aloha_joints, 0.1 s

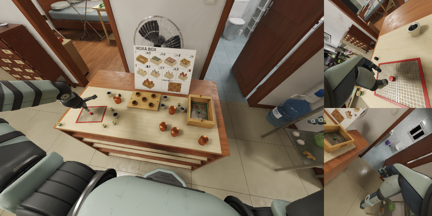R joints 157 1 -82 118 -66 -20 -30, 345 -459 288, 1 -1 -100, 100 -4 1, 81, tips 13 -10 103, 18 89 104, 3 90 105, -11 90 102. L joints 157 57 -10 109 44 19 -4, 415 540 76, 0 0 -100, -56 -83 0, 14, tips 13 -21 105, 13 -58 106, 6 -37 62, -9 -34 55. Torso joints 712. Base. Head 11 54. Camera 124 15 615, 57 11 -81, 19 -98 0
[2.733, 0.987, -0.175, 1.895, 0.766, 0.330, -0.064, 0.17, 0.013, -0.021, 0.105, 0.013, -0.058, 0.106, 0.006, -0.037, 0.062, -0.009, -0.034, 0.055, 2.732, 0.019, -1.424, 2.065, -1.158, -0.356, -0.527, 1.00, 0.013, -0.010, 0.103, 0.018, 0.089, 0.104, 0.003, 0.090, 0.105, -0.011, 0.090, 0.102, 0.712, 0.000, 0.000, 0.000, 0.187, 0.948]

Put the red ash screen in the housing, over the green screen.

[2.733, 0.991, -0.176, 1.885, 0.773, 0.331, -0.064, 0.17, 0.013, -0.020, 0.105, 0.013, -0.058, 0.106, 0.006, -0.037, 0.063, -0.009, -0.034, 0.055, 2.734, 0.018, -1.425, 2.062, -1.159, -0.359, -0.524, 1.00, 0.013, -0.010, 0.103, 0.018, 0.089, 0.104, 0.003, 0.090, 0.105, -0.011, 0.090, 0.102, 0.711, 0.000, 0.000, 0.000, 0.187, 0.948]
